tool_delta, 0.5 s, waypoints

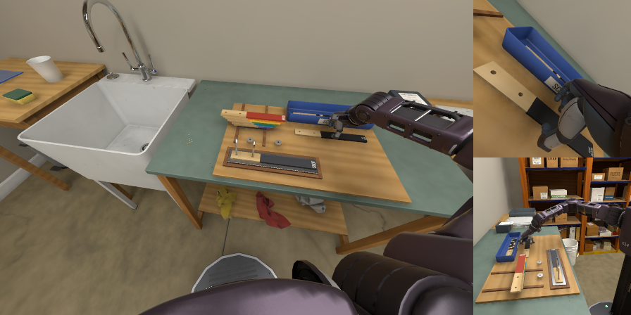R 366 422 459, 0 100 0, 17 0 99, 29, tips 13 11 91, 13 68 92, 5 37 63, -8 34 55, -18 33 50. Base. Camera 1304, 0 78 62, 100 0 0

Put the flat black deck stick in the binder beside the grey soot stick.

R498500522t500500500i500500500m500500500r500500501l500500501 B500500500
